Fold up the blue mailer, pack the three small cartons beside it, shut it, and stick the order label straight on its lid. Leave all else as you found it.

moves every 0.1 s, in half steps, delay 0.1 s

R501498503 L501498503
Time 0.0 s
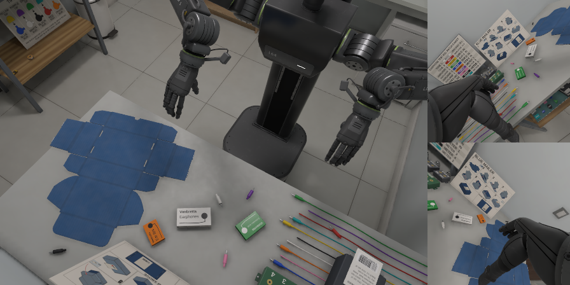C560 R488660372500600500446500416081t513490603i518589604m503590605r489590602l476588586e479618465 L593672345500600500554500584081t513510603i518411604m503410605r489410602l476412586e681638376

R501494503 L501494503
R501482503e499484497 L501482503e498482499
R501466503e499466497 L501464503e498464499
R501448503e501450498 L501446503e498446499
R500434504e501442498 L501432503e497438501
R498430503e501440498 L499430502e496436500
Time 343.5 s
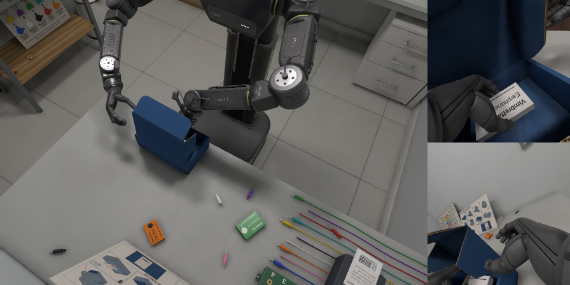C560 R437700389580526445443500418044t513511604i517568606m503567605r490567602l477570592e420675505 L471725378480597513554500584052t512493604i517429605m503428605r489428602l477429592e558649377

Lt500501500i500499500m500499500r500499500l500499500
Lt500501500i500499500m500499500r500498500l499498500
Lt500501500i500498500m500498500r500497500l500499500
Lt500502500i500498500m500497500r500497500l500497500
Lt500506500i500495500m500494500r500495500l500496499
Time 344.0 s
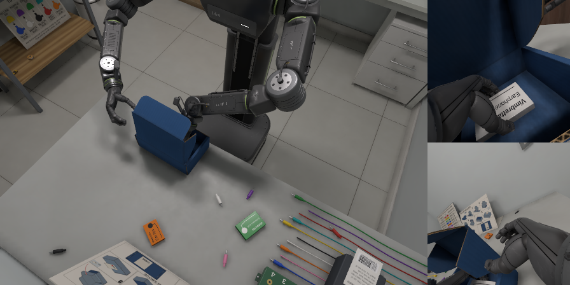C560 R437700389580526445443500418044t513511604i517568606m503567605r490567602l477570592e420675505 L471730378479597513554500584058t513496604i517426605m503426605r489425602l477426592e558651378

Lt500508500i500492500m500492500r500492500l500493498
Lt500506500m500494500r500494500
Lt500502500i500497500m500497500
L502494501l500497499
L502474501
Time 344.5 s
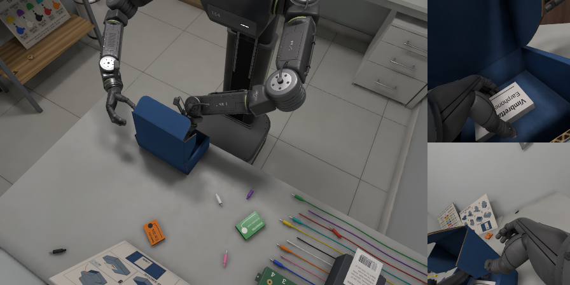C560 R437700389580526445443500418044t513511604i517568606m503567605r490567602l477570592e420675505 L471730378479597513554500584072t513503604i517419605m503418605r489418602l477419589e558651378

L502448501
L502422501
L508404502502498501500e516436488
L529396514506490501500
L556396527511480502500i500499500
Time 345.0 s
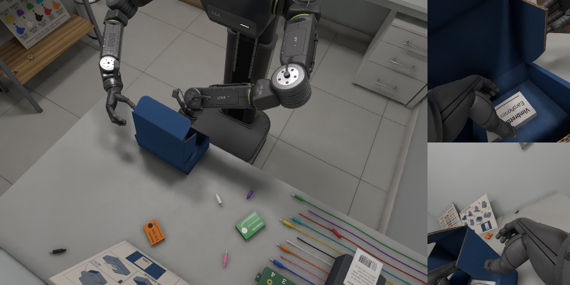C560 R437700389580526445443501418044t513511604i517568606m503567605r490567602l477570592e420675505 L472716378479597513553500585072t513503604i517419605m503418605r489418602l477418589e561642376

L582402538515470502500
L602410540518464501500t500501500m500499500r500499500e583452492
L616426534519460499500e593460495
L624444525519458499500l500499500e598470501
L629468507518456497500e603480506
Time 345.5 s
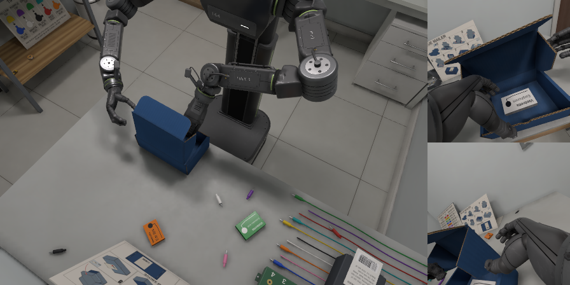C560 R437699389580526445443501418044t513511604i517568606m503567605r490567602l477570592e420675505 L490699385473595518531491595074t513504604i517418605m503418605r489417602l477417589e578633374

L632492488515454495500i500499500m500499500r500499500
L627514464509454492500
L619532441507456488500t500501500
L605540422504458486500l500498499e575512518
L593544406502460485500e556510516
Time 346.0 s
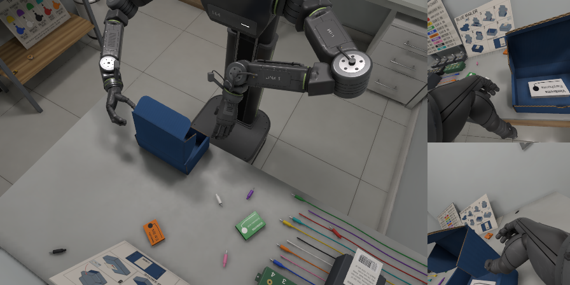C560 R438700389580526445443500418044t513511604i517568606m503567605r490567602l477570592e420675505 L514701377473595516501483599076t512505604i517417605m503417605r489417602l477418589e597634377

L580542394500462484500e535504511
L570540386498464483500i500499500m500499500r500499500
L562536381497466482500
L553532376496468484500
L546526372494468483500
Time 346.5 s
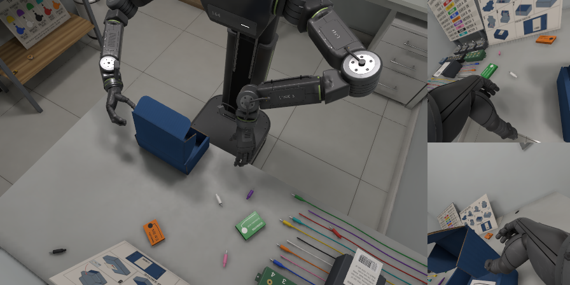C560 R438700389580526445443500418044t513511604i517568606m503567605r490567602l477570592e420675505 L528709355480597510476485596077t512505604i517416605m503416605r489416602l477417588e602635378

L541522369494470483500
L536516366494470483500e452504484
L532512364494472483500e437506485
L529506362494472483500e427508483
L526504363492472482500
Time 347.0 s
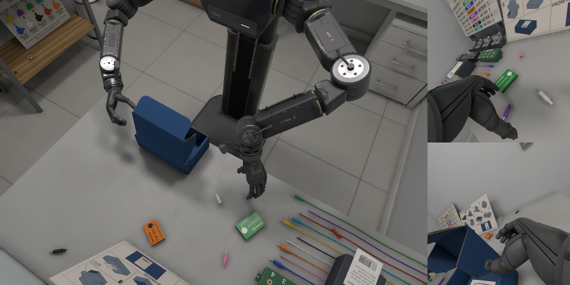C560 R438700389580526445443500418044t513511604i517568606m503567605r490567602l477570592e420675505 L535713327490599505456491589077t512505604i517416605m503416605r489416602l477417588e593636376

L521500362491472483500
L517498369493474484500
L511496405493482489500
L507496448
hold
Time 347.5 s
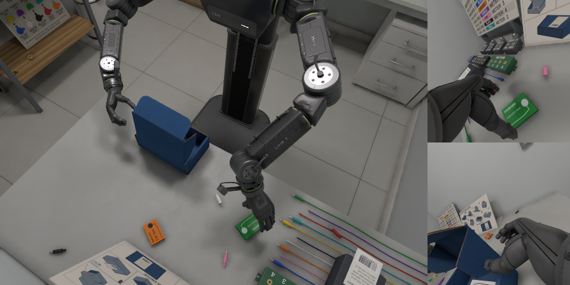C560 R437700389580526445443501418044t513511604i517568606m503567605r490567602l477570592e420675505 L539713305499600501442498581077t512505604i517416605m503416605r489416602l477417588e577641374

hold
hold
hold
hold
hold
L498532503
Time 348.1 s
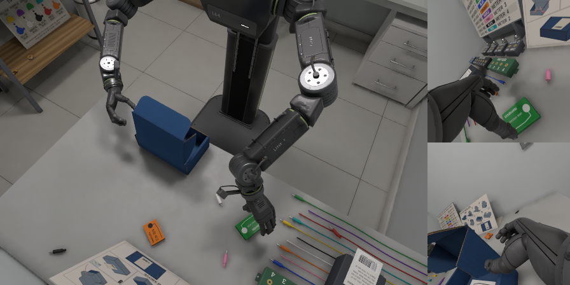C560 R437700389580526445443501418044t513511604i517568606m503567605r490567602l477570592e420675506 L539713304500600500442500581077t512505604i517416605m503416605r489416602l477417588e576641374

L497564505
L496582507
L499582506
L500570504e463544509
L501558505
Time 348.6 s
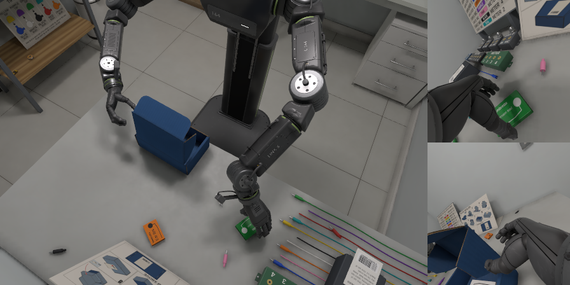C560 R437700389580526445443501418044t513511604i517568606m503567605r490567602l477570592e420675505 L538727304500600500442500581077t512505604i517416605m503416605r489416602l477417588e571650375

L500536504
L501518503500500500500
hold
Lt500497500i500504500m500502500r500502500l500503501
Lt500494500i500506500m500505500r500504500l500504502
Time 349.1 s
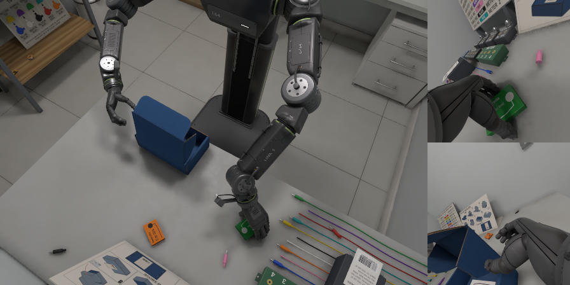C560 R437700389580526445443500418044t513511604i517568606m503567605r490567602l477570592e420675506 L538732305500600500442500581076t513505604i517417605m503416605r489416602l477417589e569653376

Li500506500l500505502
Lt500495500i500506500m500505500r500504500l500505502
Lt500495500i500506500m500505500r500504500
Lt500494500i500506500m500505500r500504500l500506501
Lt500495500i500506500m500505500r500504500l500505500
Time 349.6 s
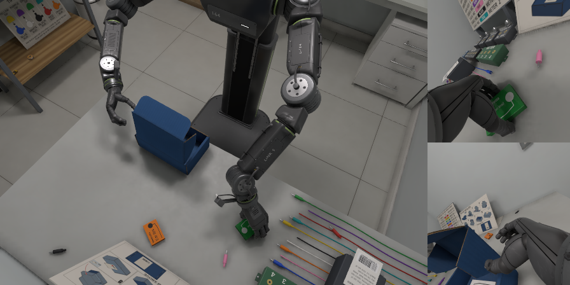C560 R438700389580526445443501418044t513511604i517568606m503567605r490567602l477570592e420675506 L538732305500600500442500581058t513496604i517427605m503424605r489423602l477426592e569653376

Lt500495500i500506500m500505500r500504500l499504500
Lt500499500i500501500m500505500r500504500l499504500
Lt500501500m500505500r500505500l500505500
Lm500505500r500505500
Lt500491500i500505500m500501500r500507500l500501500
